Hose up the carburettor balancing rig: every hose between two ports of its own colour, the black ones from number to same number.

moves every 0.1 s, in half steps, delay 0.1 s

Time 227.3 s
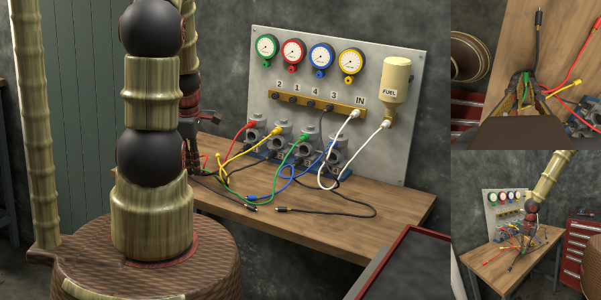C523 R485673627508598517521482596013e475522552

R483512560486566526500
R492520550492556525500
R499528527496534516500
R503526512500516508500
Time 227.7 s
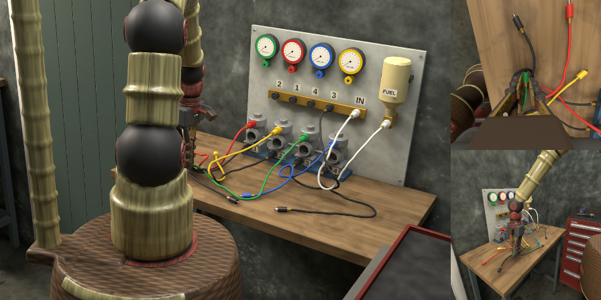C523 R480676639497600505560498580013e477529564

R500518500
hold
R501502498
hold
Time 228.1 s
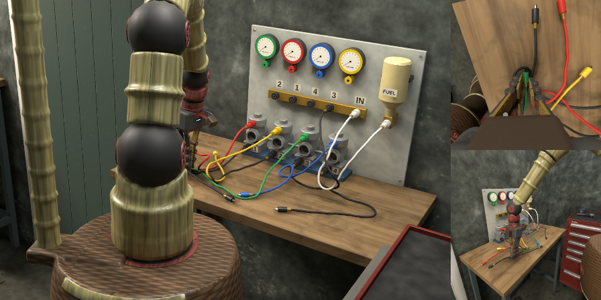C523 R480679641493600506566500575013e478532567

hold
hold
hold
hold
